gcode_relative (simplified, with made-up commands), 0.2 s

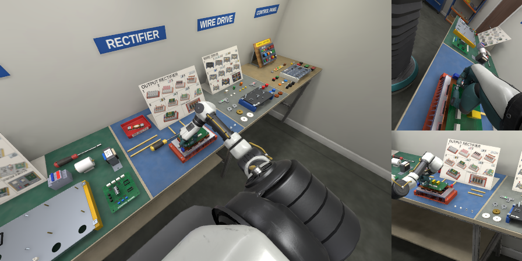R 423 -313 79, 1 8 -100, 16 98 8, 6, tips 17 32 106, 18 62 108, 6 44 74, -10 41 66, -21 39 60. Base. Head -40 48. Camera 51 -56 699, 51 -43 -74, -64 -77 0

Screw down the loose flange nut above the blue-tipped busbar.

G91 G1 X0.0 Y0.0 Z0.0 A0.0 B0.0 C0.0 S0.0
M100 (thumb) 0.1 4.9 -0.9
M100 (index) 1.0 -4.7 0.1
